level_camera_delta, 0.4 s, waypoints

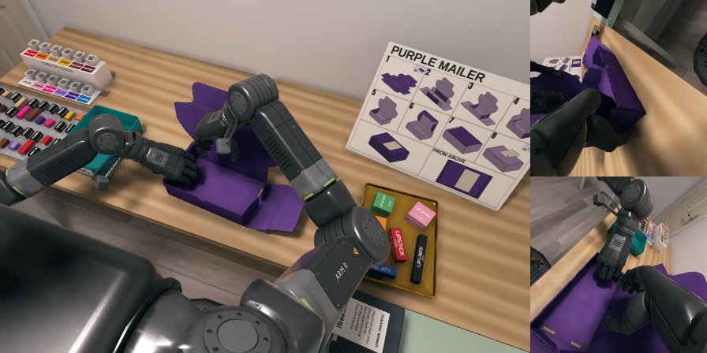R -95 615 483, 11 99 3, -93 9 36, 61, tips 15 10 124, 21 87 126, 4 86 125, -12 86 122, -27 88 110. L -213 730 499, 13 92 37, -93 -1 36, 27, tips 14 -26 125, 21 -68 125, 4 -68 126, -12 -69 122, -28 -71 110. Base. Camera 754, 1 83 56, 100 -2 0

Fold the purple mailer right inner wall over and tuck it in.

R532496470503534507496t500499500i500497500m500497501r500497500l499497500 L509496499477500513513t501509500i500491500m500491500r500491500l500491499 B500500500
